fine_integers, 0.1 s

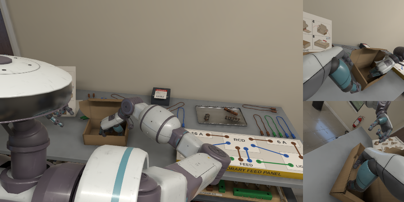R 716 25 883, 22 3 -97, -10 100 1, 32, tips 21 22 153, 21 94 154, 9 55 93. L 691 247 1000, -7 -77 -63, -99 12 -4, 49, tips 21 -10 153, 21 -105 154, 9 -54 93. Base. Camera -223 -279 1711, 85 9 -53, 12 -99 3
71617,2521,88338,-1434,29128,242,3195,2098,2193,15277,2142,9391,15449,872,5466,9318,69141,24686,100035,15635,-18047,7904,4869,2113,-1033,15333,2125,-10500,15437,860,-5385,9277,0,0,0

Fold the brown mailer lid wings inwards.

71635,2432,86447,-1433,29252,220,3548,2577,2092,15401,2049,9834,15449,792,5471,9292,70925,25795,100007,16627,-15781,9336,4829,2130,-1092,15333,2121,-10499,15435,859,-5376,9277,-9,0,-2
